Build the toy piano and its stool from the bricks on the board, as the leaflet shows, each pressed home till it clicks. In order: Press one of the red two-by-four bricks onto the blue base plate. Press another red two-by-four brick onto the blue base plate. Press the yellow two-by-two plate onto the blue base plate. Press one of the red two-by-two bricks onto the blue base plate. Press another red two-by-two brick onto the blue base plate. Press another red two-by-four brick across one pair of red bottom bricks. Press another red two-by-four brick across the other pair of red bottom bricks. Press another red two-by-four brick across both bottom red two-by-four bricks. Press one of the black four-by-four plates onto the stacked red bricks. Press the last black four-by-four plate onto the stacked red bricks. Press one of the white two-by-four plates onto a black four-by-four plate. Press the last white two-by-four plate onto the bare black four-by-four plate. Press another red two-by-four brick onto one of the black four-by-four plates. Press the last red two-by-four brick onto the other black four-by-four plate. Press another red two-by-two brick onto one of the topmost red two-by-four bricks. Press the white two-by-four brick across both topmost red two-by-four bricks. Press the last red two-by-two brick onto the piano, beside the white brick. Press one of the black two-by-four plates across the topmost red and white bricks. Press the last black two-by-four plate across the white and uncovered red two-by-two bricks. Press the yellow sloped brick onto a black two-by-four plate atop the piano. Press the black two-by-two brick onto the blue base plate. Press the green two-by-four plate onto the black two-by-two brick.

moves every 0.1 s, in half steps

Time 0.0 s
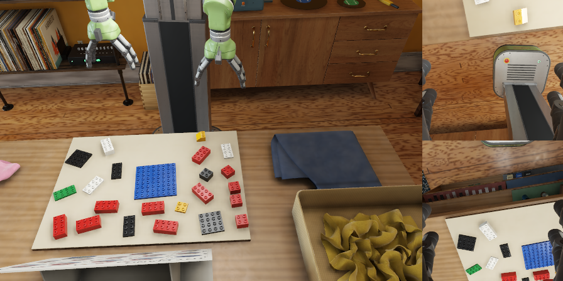C545 R416641490500600500599500489126t518426647i518574647m482574647r482426647e404603562 L505651475500600500401500511126t518574647i518426647m482426647r482574647e502614548

R500498502 L500498502
hold
R500500502e500498500 Le500510496
Re500502500 Le500508496
hold
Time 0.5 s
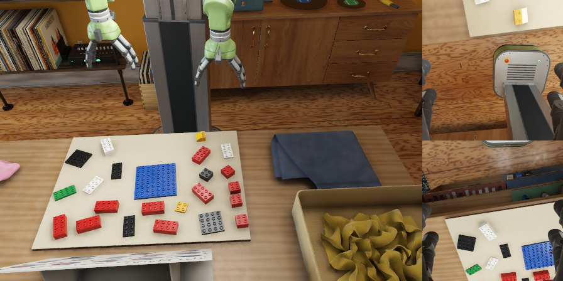C545 R416641490500600500599500489126t518426647i518574647m482574647r482426647e404603562 L505651475500600500401500511126t518574647i518426647m482426647r482574647e502615548

hold
hold
B502501503
B510503513
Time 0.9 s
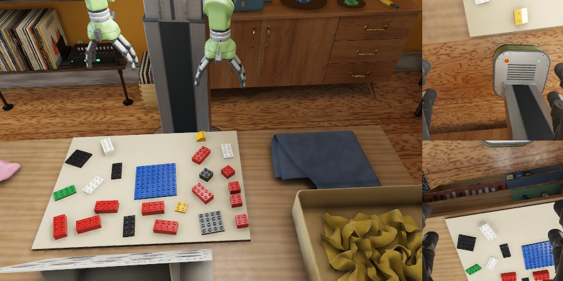C545 R416641490500600500599500489126t518426647i518574647m482574647r482426647e404603562 L505651475500600500401500511126t518574647i518426647m482426647r482574647e502615548

B522506527
B534510541
B543514551
B549516558
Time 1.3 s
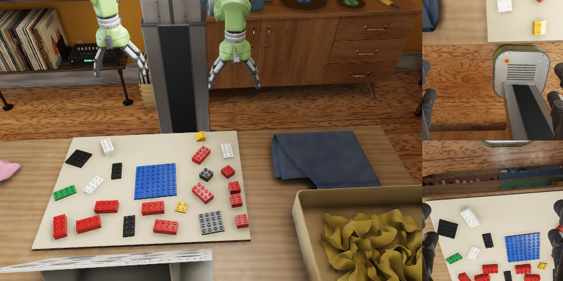C545 R429641474500600500600500500126t518426647i518574647m482574647r482426647e409603543 L518650469500600499400500500126t518574647i518426647m482426647r482574647e508615539

B551517562
B549516561
L501498508 B544514554
B536512544
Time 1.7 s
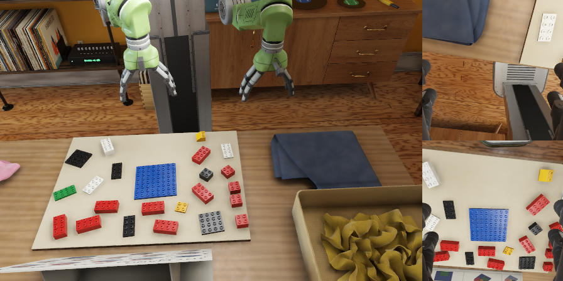C545 R451642450500600501599500516126t518426647i518574647m482574647r482426647e421603514 L540652459500600501401500484126t518574647i518426647m482426647r482574647e519615529

B525508532
B513504517
hold
hold
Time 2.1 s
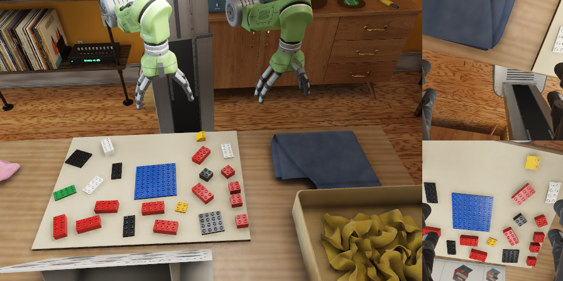C545 R464641441500600500597500523126t518426647i518574647m482574647r482426647e427603505 L552651458500600500403500476126t518574647i518426647m482426647r482574647e523615526

hold
hold
hold
hold
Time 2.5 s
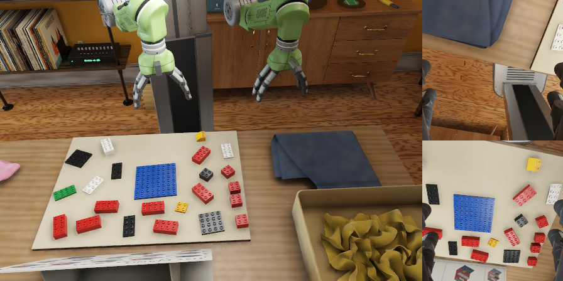C545 R462641442500600500597500523126t518426647i518574647m482574647r482426647e427603505 L550651458500600500403500477126t518574647i518426647m482426647r482574647e524615525

hold
hold
hold
hold
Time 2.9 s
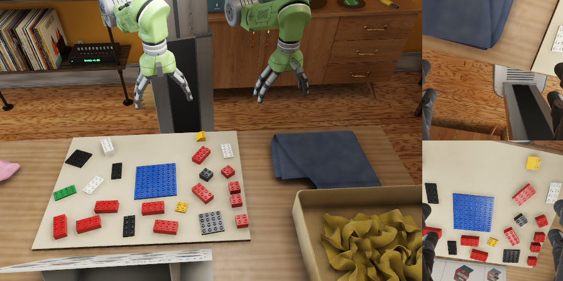C545 R463641441500600500597500523126t518426647i518574647m482574647r482426647e427603505 L551651458500600500403500477126t518574647i518426647m482426647r482574647e524615525

hold
hold
hold
hold
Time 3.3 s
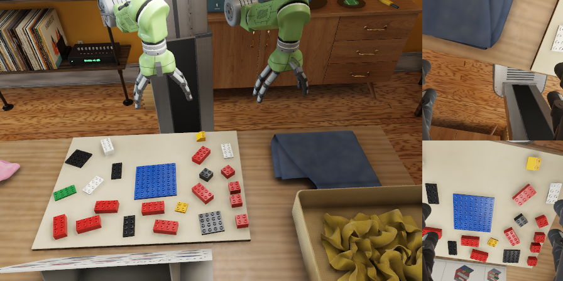C545 R463641442500600500597500523126t518426647i518574647m482574647r482426647e427603505 L551651458500600500403500477126t518574647i518426647m482426647r482574647e524615525

hold
hold
hold
hold
R500500500 L500498500
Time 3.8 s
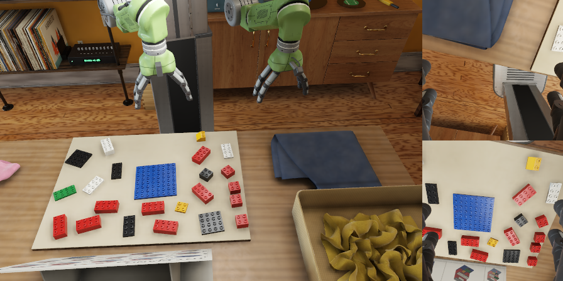C545 R463641442500600500597500523126t518426647i518574647m482574647r482426647e427603505 L551651458500600500403500477126t518574647i518426647m482426647r482574647e524615525

R504500496496504500500t500506500i500494500m500494500r500506500 L508496495500498500500
R507502489490510499500t500512500i500489500m500489500r500511500 L517494490500496500500
R512504475482518500500t500511500i500489500m500489500r500511500 L534490483500492500500e514482475
R514506462474526501500t500502501i500496501m500496501r500504501 L550484475500488500500e521468466
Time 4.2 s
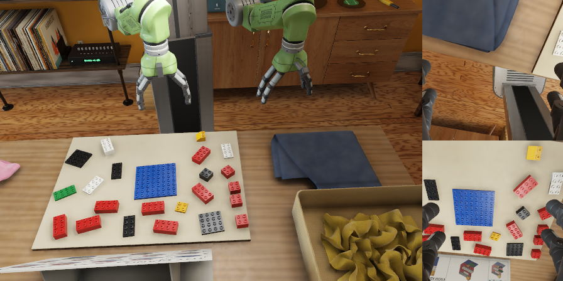C545 R464642438500600493599501516111t518437647i518563647m482563647r482437647e427607504 L555650456500600500404500474126t518574647i518426647m482426647r482574647e525613522

R515502448464536500500t500509502i500484503m500484503r500516503e504530496 L567480469500484500500e528464457
R514498440456544500500t500499499i500498499m500498499r500502499 L574478473500482498500e532462459
R509492447458542500500t500500498 L564478494498484498500e524466478
R502490462464534500500t500499499i500501499m500501499r500499499 L546480516498486498500e512476499
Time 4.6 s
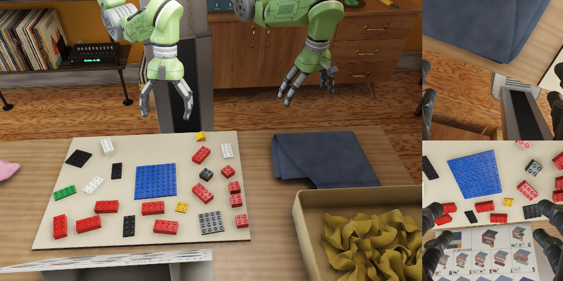C545 R467642426493594467599503487103t518439647i518557647m482557647r482443647e429614503 L569646450499600501407500462126t518574647i518426647m482426647r482574647e531605514

R498488478474522499500t500514501i500482501m500482501r500518501e500514502 L528484521498488498500e505486506
R495492488484514500500t500501500i500502500m500502500r500498500 L514490515
L505496508500498500500
L500498502
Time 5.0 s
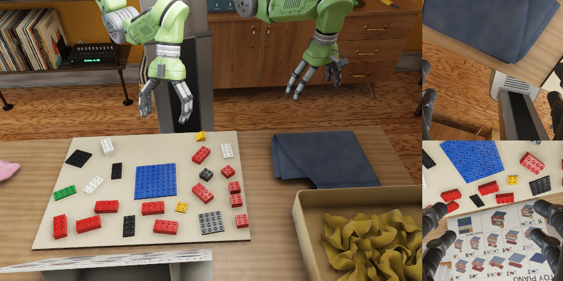C545 R466640422489589456597500474098t518442647i518556648m482556648r482444648e429616503 L573644454500600500410500457126t518574647i518426647m482426647r482574647e532603515

hold
hold
R498498502498500500500
hold
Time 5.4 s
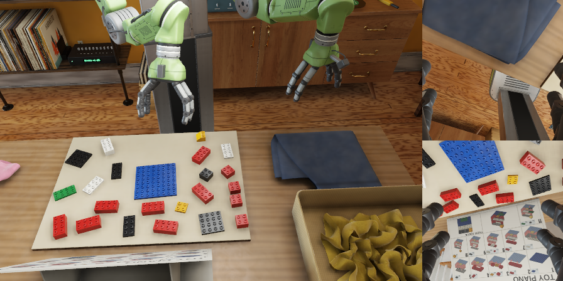C545 R466640421488589456597500475105t518440647i518560647m482560647r482440647e429616503 L573644453500600500410500457126t518574647i518426647m482426647r482574647e532603515

Re507516491 L497498506
L497496506
hold
hold
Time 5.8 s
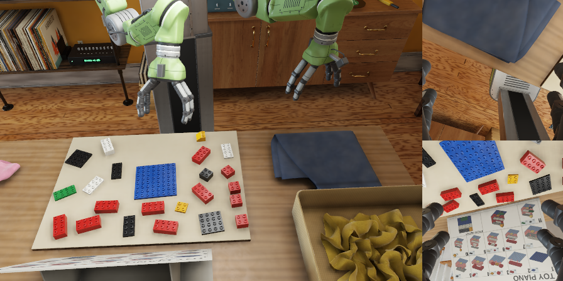C545 R466640422488589456597500475105t518440647i518560647m482560647r482440647e429617503 L573644454500600500410500457126t518574647i518426647m482426647r482574647e532603515

hold
R500502502 L498502500
R500514502e504522496 L498514502e500516498
R498530502e504540496 L498530502e500532500
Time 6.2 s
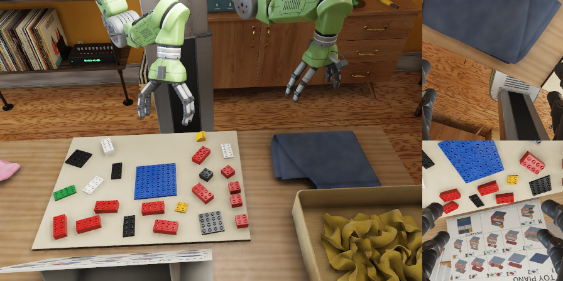C545 R467643422489589456597500475105t518440647i518560647m482560647r482440647e429619503 L573646454500600500410500457126t518574647i518426647m482426647r482574647e532604515

R498544502e502552498 L498544502e500546500
R498552500e502554498 L500550500e500554498
R498560502e500556500 L498558502e500558500
R498560502e498552502 L498560502e498556502
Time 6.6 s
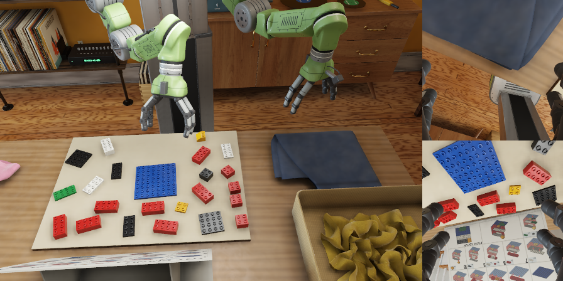C545 R467655422488589456597500475105t518440647i518560647m482560647r482440647e429631503 L573658454500600500410500457126t518574647i518426647m482426647r482574647e532615515

R498552502e500548500 L498552502e500550500
R498546502e500546500 L498546502e500548500
R498540502e502544498 L498540502e500544500
R498530502e504538496 L500530502e502536498
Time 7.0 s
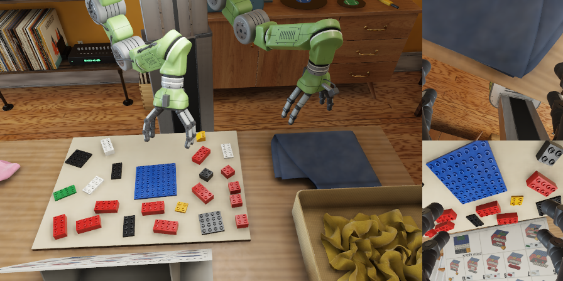C545 R466664422488589456597500475105t518440647i518560647m482560647r482440647e429641503 L573668454500600500410500457126t518574647i518426647m482426647r482574647e532626515

R498516502e504524496 L500516502e502522498
hold
hold
R496504496502494500500t500502500 L498498502
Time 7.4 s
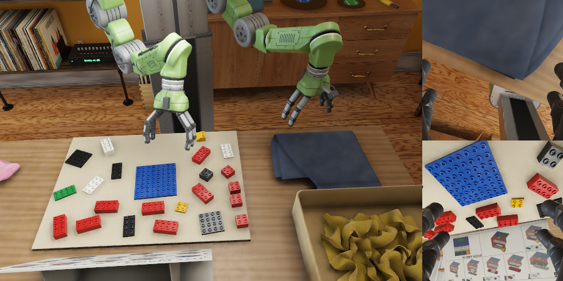C545 R466666422489589456597500475105t518440647i518560647m482560647r482440647e429644503 L573669454500600500410500457126t518574647i518426647m482426647r482574647e532628515

R493508489504486500500t500508500i500495500m500495500r500505500
R490512477506474499500t500512500i500489500m500489500r500511500
R487518469510460499500t500510500i500489500m500489500r500511500
R482524464512448499500t500506500i500489500m500489500r500511500
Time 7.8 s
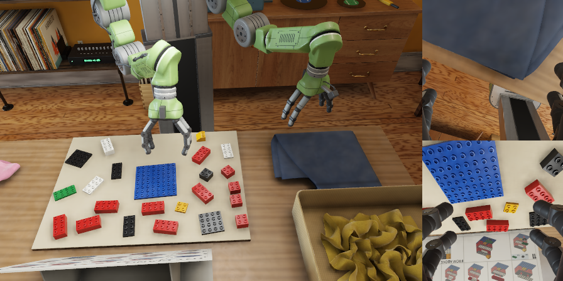C545 R465669416499592460600501498083t518451647i518550647m482550647r482450647e429644501 L573669454500600500410500457126t518574647i518426647m482426647r482574647e532628515

R482526460514438501500t500503500i500489495m500489495r500511495
R482524460514434503500t500503500i500489491m500489491r500511491
R484524461515434505500t500505497i500488486m500488486r500512486
R484524463515434507500t500508493i500489488m500489488r500511488
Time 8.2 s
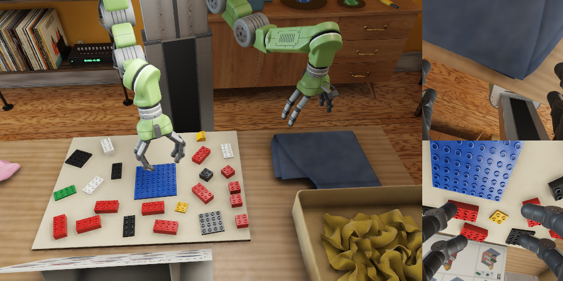C545 R462675408513596474589500545062t518457645i518534636m482534636r482466636e430643494 L573669454500600500410500457126t518574647i518426647m482426647r482574647e532628515

R484524463513434509500t500508490i500490492m500490492r500510492
R486524463511434509500t500510488i500497497m500497497r500503497
R486524465511434511500t500511490i500497499m500497499r500503499
R486524465509434513500t500509495i500499500m500499500r500501500
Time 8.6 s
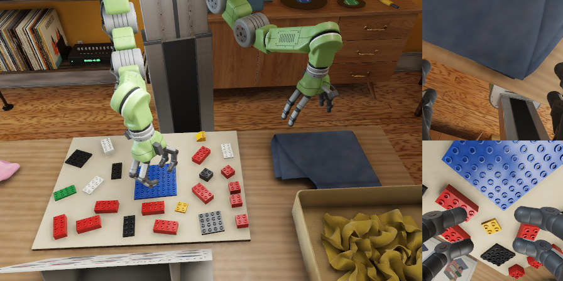C545 R459681400514599491557499582043t518470631i518528631m482528631r482472631e432638480 L573669454500600500410500457126t518574647i518426647m482426647r482574647e532628515

R486524463508434515500t500503504i500492498m500492498r500508498
R486524461504434516500t500493505i500499500m500499500r500501500
R486526461502434516500t500499498
R488524463501442514500t500502495
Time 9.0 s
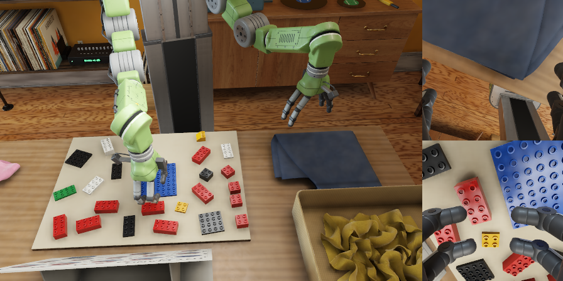C545 R456687392505600500513499599041t518469633i518526630m482526630r482474630e435632468 L573669454500600500410500457126t518574647i518426647m482426647r482574647e532628515

R489520467499452512500
R489514475497466508500t500502499
R492510485498480504500t500502500
R497504492498490502500
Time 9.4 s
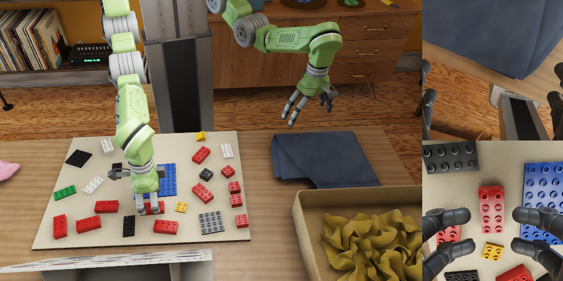C545 R454690386500600501490499600038t518473631i518527631m482527631r482473631e436630461 L573669454500600500410500457126t518574647i518426647m482426647r482574647e532628515

Rt500501500
hold
hold
R498498502
R498502502
